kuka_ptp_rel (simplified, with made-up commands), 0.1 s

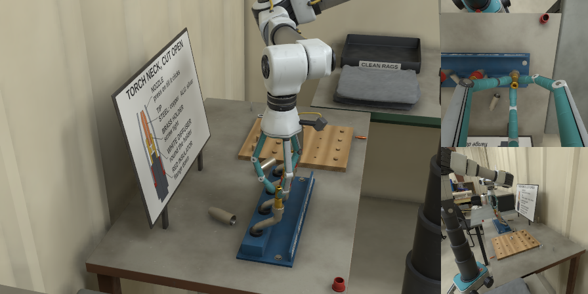R joints 68 23 -87 113 69 -93 58, 467 29 168, 0 0 -100, 86 51 0, 14, tips 0 -13 198, 11 9 199, -13 4 199. Torso joints 502. Base. Camera 831 1052 869, -20 -86 -48, -97 24 -2

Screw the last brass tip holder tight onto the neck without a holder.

PTP_REL {A1 1.09, A2 0.10, A3 -1.17, A4 0.07, A5 0.63, A6 1.11, A7 -12.93}
GRIP(12.2)
